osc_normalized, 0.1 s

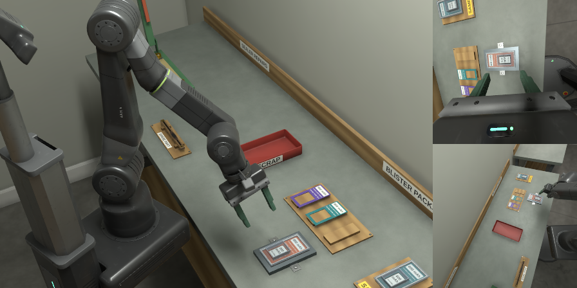R 209 -351 144, 13 -31 -94, -91 35 -24, 67. Camera -611 -1081 1202, 55 58 -60, 67 -74 -9

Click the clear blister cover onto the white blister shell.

done
